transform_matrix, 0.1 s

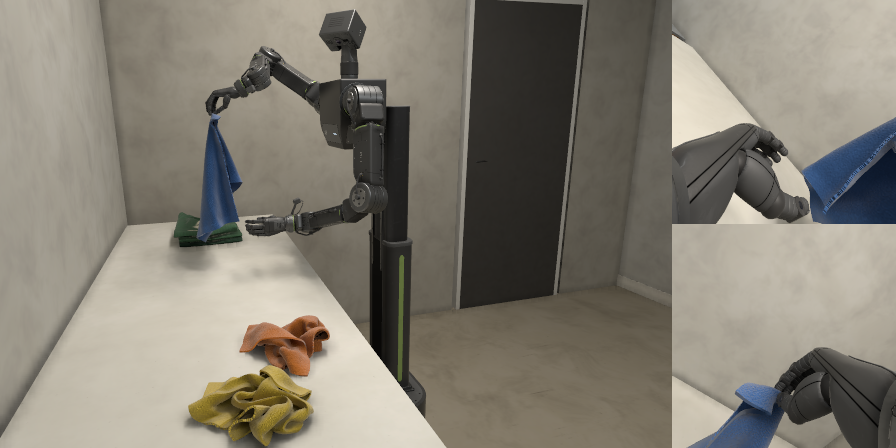R 523 -100 1361, 41 -8 -91, 89 -17 42, 0, tips 11 40 100, 17 52 106, 5 53 106, -11 45 103, -23 47 92. L 421 8 988, 69 -72 -3, -72 -69 0, 53, tips 13 -7 104, 18 -72 105, 3 -72 105, -11 -73 103, -23 -74 92. Base. Camera 617 1641 1372, -29 -93 -24, -95 30 -2
right matrix: 0.188 0.891 0.413 0.523 0.982 -0.169 -0.082 -0.100 -0.003 0.421 -0.907 1.361; gripper: 0.000; thumb: 0.011 0.040 0.100; index: 0.017 0.052 0.106; middle: 0.005 0.053 0.106; ring: -0.011 0.045 0.103; little: -0.023 0.047 0.092
left matrix: 0.020 -0.723 0.691 0.421 -0.022 -0.691 -0.723 0.008 1.000 -0.001 -0.029 0.988; gripper: 0.053; thumb: 0.013 -0.007 0.104; index: 0.018 -0.072 0.105; middle: 0.003 -0.072 0.105; ring: -0.011 -0.073 0.103; little: -0.023 -0.074 0.092
base: 0.000 0.000 0.000

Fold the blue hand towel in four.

right matrix: 0.188 0.891 0.413 0.523 0.982 -0.169 -0.082 -0.101 -0.003 0.421 -0.907 1.361; thumb: 0.018 0.067 0.082; index: 0.016 0.028 0.095; middle: 0.004 0.040 0.099
left matrix: 0.028 -0.612 0.791 0.434 -0.020 -0.791 -0.611 -0.027 0.999 0.001 -0.034 0.990; gripper: 0.052; thumb: 0.013 -0.006 0.104; index: 0.018 -0.071 0.105; ring: -0.011 -0.072 0.103; little: -0.023 -0.073 0.092
